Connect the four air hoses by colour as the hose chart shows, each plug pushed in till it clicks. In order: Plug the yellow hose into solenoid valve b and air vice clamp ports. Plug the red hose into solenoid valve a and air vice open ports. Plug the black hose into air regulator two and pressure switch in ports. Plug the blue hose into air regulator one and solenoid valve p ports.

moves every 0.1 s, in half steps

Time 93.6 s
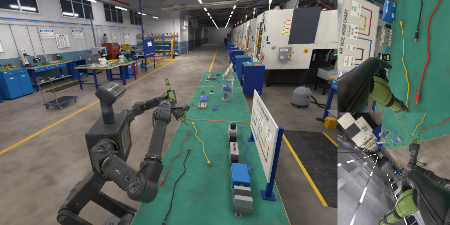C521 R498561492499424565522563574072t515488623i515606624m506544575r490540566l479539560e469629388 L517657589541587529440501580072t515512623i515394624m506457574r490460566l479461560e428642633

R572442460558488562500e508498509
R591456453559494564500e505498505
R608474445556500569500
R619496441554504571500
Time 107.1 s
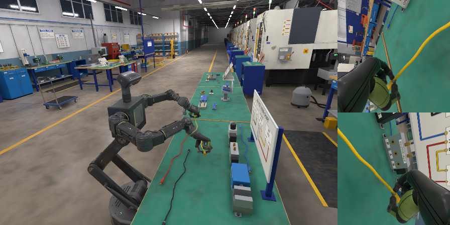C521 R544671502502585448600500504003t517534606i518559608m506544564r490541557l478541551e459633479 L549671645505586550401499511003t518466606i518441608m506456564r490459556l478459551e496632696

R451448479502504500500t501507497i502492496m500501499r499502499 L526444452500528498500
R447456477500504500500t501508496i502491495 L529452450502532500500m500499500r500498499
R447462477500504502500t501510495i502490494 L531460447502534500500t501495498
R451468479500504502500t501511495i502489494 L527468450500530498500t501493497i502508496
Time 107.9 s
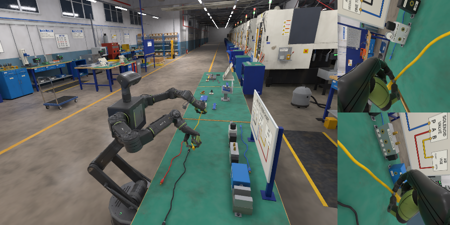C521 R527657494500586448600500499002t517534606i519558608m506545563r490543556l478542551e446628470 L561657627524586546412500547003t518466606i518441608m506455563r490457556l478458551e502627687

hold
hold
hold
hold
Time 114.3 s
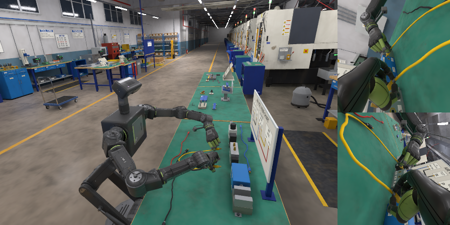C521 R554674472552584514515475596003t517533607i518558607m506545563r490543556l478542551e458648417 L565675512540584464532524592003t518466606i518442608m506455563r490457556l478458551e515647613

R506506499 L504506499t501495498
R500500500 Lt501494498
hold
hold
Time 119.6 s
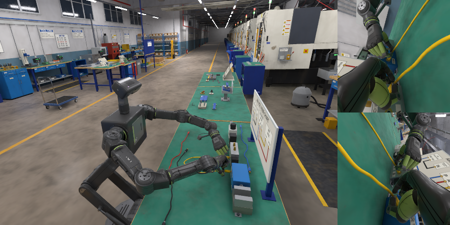C521 R568681474559581507523475594003t518531606i519555608m506544574r490540566l479539560e465651423 L575682503548581467524524594002t518468607i518444608m506457574r490460566l479461559e517651603

Ri500495500 Li501505500
Rt500503500i500498499m500500499l500501499 Li501505499
Rt500510496i501494495m500500497r500501498l500501498 Li500501500
Rt501516492i503489491r500500497l501500497 Lt501491496i501507495m500500498r500500499l500500499
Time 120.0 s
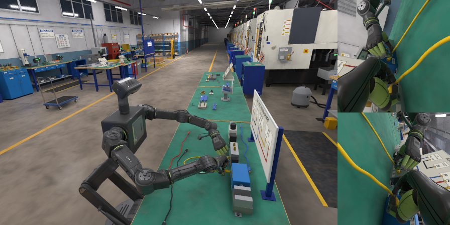C521 R568681473559581507524475594000t518533606i519553608m507544573r490540565l479539558e466651424 L575682503548581467524524594001t517468607i519448608m506457575r490460566l479461559e517651603

Rt500512495i502490494m500500497l501500497 L500498502t502483491i503513490m500500497r500500497l501500497
R500498502t500511494m500500497r500500497 Lt503478487i505518486m500500497
R506498499t500511495m500500497r500500497l501500497 L506498501t503478486i505519485m500500497r500500497l501499497
R511498496t500512494i502488493m500500497 L514498499t503477485i505520484m500500497r500500497l501500497
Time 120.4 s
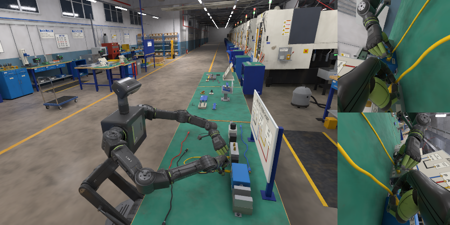C521 R568681473559581507523475594000t519534607i520553608m507544569r490540561l479539555e466651424 L576682503547582467525524594000t518466607i519447608m506457571r490460562l479461556e517651602

R519496492t500514492i502487491m500500497r500501497l500500498 L522496500m500500497l500500498
R524496489t500517491i503485490m500500497r500501497l500500498 L529498501m500500497r500500497l500500498
R528496487t500519489i504483488m500500497 L531498502
R532498484t500521488i504482487m500500497r500501498l500501498 L533500502i505520486m500500497r500499497l500499498
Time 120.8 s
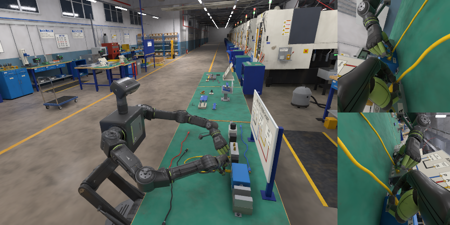C521 R569680473558581508523475594000t521534607i519553607m507544566r490541558l479539553e468651426 L577682503547582467525524594000t521467608i519448606m507457567r490460559l479461554e518651600

Rt500523485i505481486 L531502500
R524502487i504481487m500501498 L529502501i504519488m500500497r500499498l500499498
Rr500501499l500501499
hold
R519502490 Lm500499499r499499499l500499499
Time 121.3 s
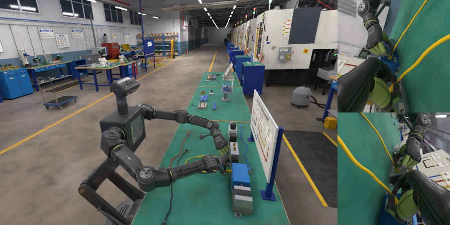C521 R570680472558581508523475594000t522534607i520552606m507545563r490542557l478541551e469651427 L578681503547582466525524594000t522467608i520449606m507457564r490459557l478459551e518651598

R513502494 L515504503
R506504497 L507504503
R498504502e492492489 L498506502
R493506505 L492506503
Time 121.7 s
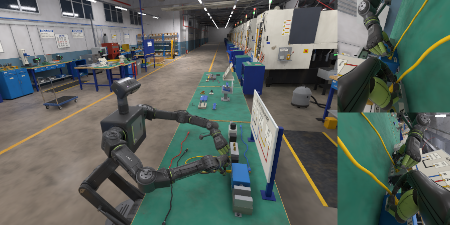C521 R570680473559580507523475594000t521533608i519552607m507545563r490542556l478541551e468650425 L578681503548581467524524594000t521467608i519449607m507456563r490458556l478458551e518651600

R493504505 L491506504t499475483i504519486m500499499r500499499
R491504506 L491506504
hold
Rt500524483i505480485r499501499l500501500
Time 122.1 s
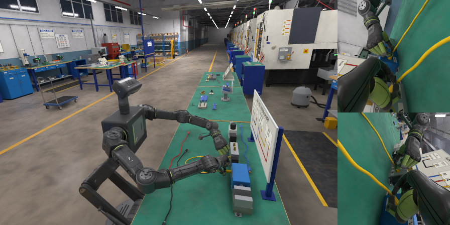C521 R570680473559580507524474594000t521533608i519552607m507545563r490542556l478541551e467650424 L577682503548581466524525594000t520467609i519449607m507455562r490457556l478458550e518651602

hold
hold
Rt500522485i504483487m500500501r500500501l500500501 Lt501477485i504517488m500501501r500500501l500500501
Rt498512492i501495494m500500502r500499504l501498502 Lt499487492i501505495m500502504r500501504
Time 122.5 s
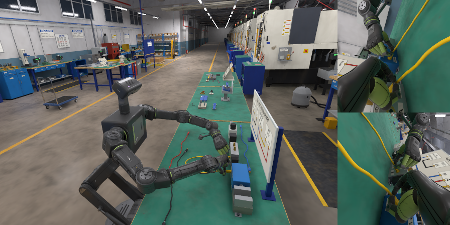C521 R570680473559580507524474594000t520533608i519552608m507545563r490543556l478542551e466650424 L577682503548581467524525594000t520467609i519449607m507455563r490457556l478458551e518651602

Rt497499497i499510499m500499506r501498508l501499504 Lt498501497i499489500m500500506r500502508l501502504
Rt497494499i498516500m499499510r500499506l501498504 Lt497507499i498484501m500501507r500501505l501502505
Rt499492500i498516501r500500503l500499503 L492500499t499509500i498484501
Rt499491502i499508501r500500502 Lt499508502i499492501m499500506r500500502
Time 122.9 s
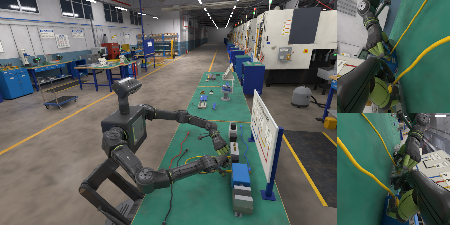C521 R569681473559580507523475594014t517527607i517568607m506544573r490541563l478540556e466650424 L576682503548581467524524594013t517473607i517432608m507457571r490459562l479460556e517651602

Rt500497500m500500502r500500502l500500502 Lt500502499l500500502
Rt500500499 Li500501500m500500503r500500502
Rr500500502 Lr500500502l500500502
Rr500499501l501500502
Rr500499501 Lr500501501l500500502
R498496500 L498496502r500501501
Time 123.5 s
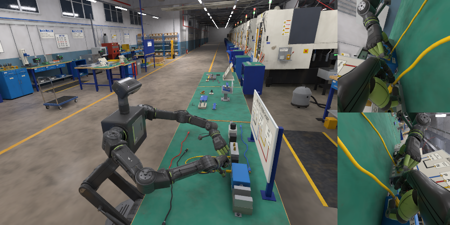C521 R569681473559581507524475594015t517526606i517568608m506544574r490540566l479539559e466650424 L576682503548581467524524594014t517474606i517432608m506457574r490459566l478460559e517651602

R494490501 L495490505l501500501
R488480500 L489480508
R476466502 L479466510
R464450505 L466450514e500468531
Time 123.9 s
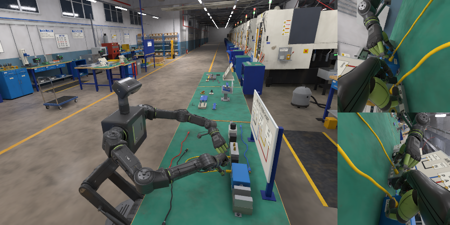C521 R567677473559581507524475594015t517526606i517568608m506544574r490540566l479540559e464648422 L574679504548581467524524594014t517474606i517432608m506457574r490460566l479460560e517649605

R454436506 L456436516500498500500
R447428510500502500500 L451428521
R449434509500508502500 L454436527500494502500
R454452504499516504500 L466452537502486502500
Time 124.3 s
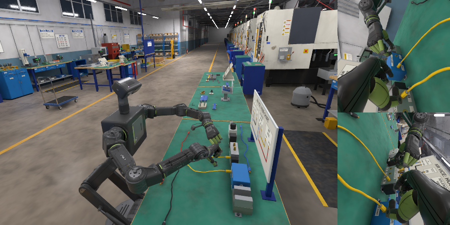C521 R556663475559581505526475593015t517526606i517568608m506544574r490540566l479540559e458641415 L565664509548581468522524595014t517474606i517432608m506457574r490460566l479460560e516640614

R461474499499524504500 L480474546505478503500
R468490494499530506500e474466482 L492490556503472504500
R472500489499534506500e479472488 L499500561503470504500
R473504489499536506500 L502504565505468505500
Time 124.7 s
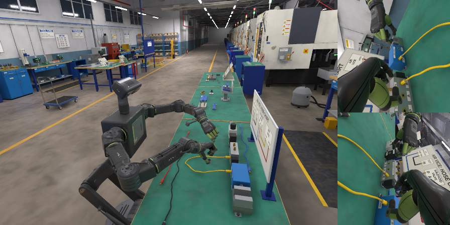C521 R548660473555583492547477585015t517526606i517568608m506544574r490540566l479540559e452634411 L563662521552583480502522598014t517474606i517432608m506457574r490460566l479460560e512636624

R473506489499536506500 L502506565505468505500
R473504489499536506500 L501506563505468505500
R473504487499538506500 L503506562505468505500
R473504487499538506500 L503504562505466503500
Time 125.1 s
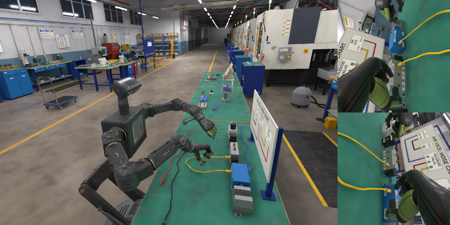C521 R542662469547585477570481569015t517526606i517568608m506544574r490540566l479540559e450634411 L563663536551586496477518596014t517474606i517432608m506457574r490460566l479460560e508636631

R473504489499536506500 L501504563505466503500e482490526
R473504489497536507500 L501504563505468503500
R475506486497536507500 L503504562507468503500
R475506486497538507500 L504506564507466505500
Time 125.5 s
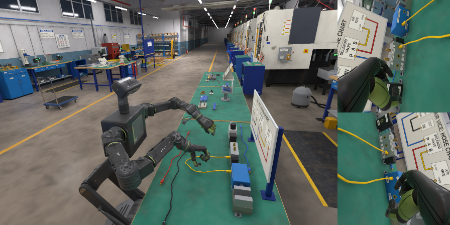C521 R537664466534587465587485547015t517526606i517568608m506544574r490540566l479540559e452633412 L564665551548587512453514587014t517474606i517432608m506457574r490460566l479460560e504634637

R475506486497538507500 L504504564505468505500
R473504487499536506500 L503504562505468503500
R473504487499536506500 L503506562505468503500
R475506486497536507500 L503506562505468505500
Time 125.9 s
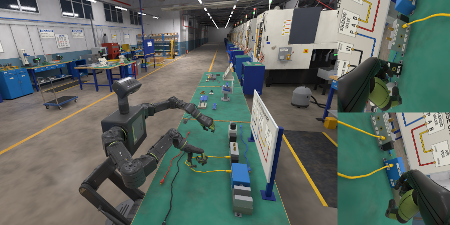C521 R531665463521588457596489524015t517526606i517568608m506544574r490540566l479540559e456633414 L565666563542587525435510575014t517474606i517432608m506457574r490460566l479460560e501634641

R475506486497536507500 L504504564505466505500
R475506484497536507500e523492514 L505504562505466503500
R475506484497536507500 L503506562507468503500e492494510
R475506484497536507500 L504506564507468505500e493492507
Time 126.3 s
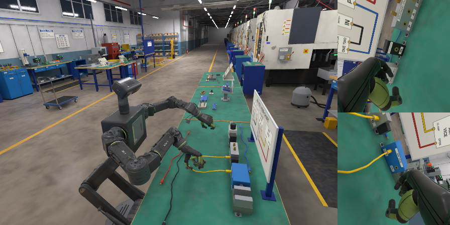C521 R525668459502588452600494494015t517526606i517568608m506544574r490540566l479540559e461632417 L566668580529587538416504554014t517474606i517432608m506457574r490460566l479460560e499634643

R477504486499534506500 L505502560505468503500e493496507
R479506488499530506500e516484511 L504504554505472503500e497502505
R482504489499524504500e512476510 L502502542505478503500e499498504
R486500492498518502500e507484505 L501500526502486502500
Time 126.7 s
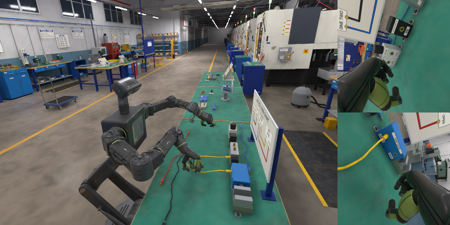C521 R520669456487587453596498471015t517526606i517568608m506544574r490540566l479540559e464629419 L567670592518587546407500536014t517474606i517432608m506457574r490460566l479460560e497633645

R491498496498510502500e505488503 L501498514500492500500
R495500497
hold
L498496498502500500500
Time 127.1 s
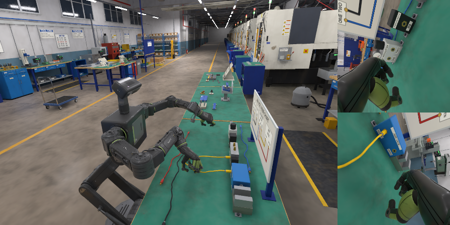C521 R519669455484587453594499467015t517526606i517568608m506544574r490540566l479540559e465628420 L567670594516587547405500532014t517474606i517432608m506457574r490460566l479460560e497633645

hold
hold
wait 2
R498498498 L497496496
hold
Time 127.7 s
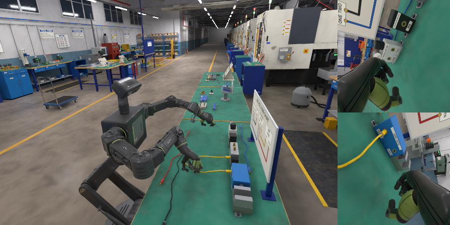C521 R519669455484587453594499467015t517526606i517568608m506544574r490540566l479540559e465628420 L567670594516587548405500532014t517474606i517432608m506457574r490460566l479460560e497633645

hold
hold
B496500500
B485501500
B470502499
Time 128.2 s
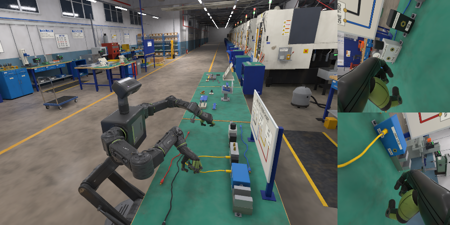C521 R518669455484587453594499467015t517526606i517568608m506544574r490540566l479540559e462628421 L567670594516587548405499532014t517474606i517432608m506457574r490460566l479460560e495633646

B457503499
B448504499
B444504499
B446504499
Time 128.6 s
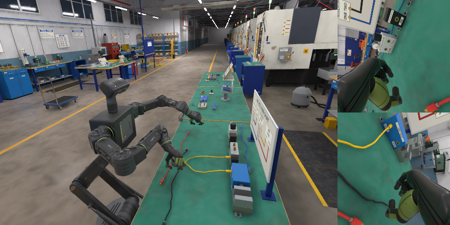C521 R495668463485587453594499467015t517526606i517568608m506544574r490540566l479540559e441628427 L543669601516587547405500532014t517474606i517432608m506457574r490460566l479460560e474633652

R506504497 B454503500
B466502500
B481501500
hold
